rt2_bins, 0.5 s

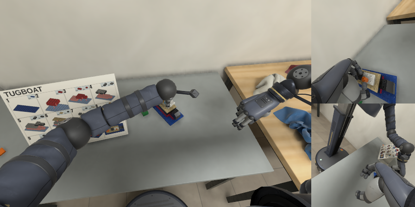R 355 -387 172, 0 0 -100, -19 98 0, 43, tips 15 18 125, 24 75 125, 6 76 126, -10 40 66, -21 39 59. L 556 -131 111, 4 0 -100, -96 27 -3, 14, tips 18 -27 106, 17 -68 108, 6 -44 68, -10 -42 59, -22 -40 54. Base. Camera 124 -10 666, 60 -8 -79, -13 -99 0

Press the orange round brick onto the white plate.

0 128 128 128 128 128 128 141 128 128 128 128 128 128 128 128 128 128 128 128 128 128 128 128 128 134 128 128 128 219 128 127 128 128 130 128 128 129 132 128 129 131 128 128 131 128 128 128
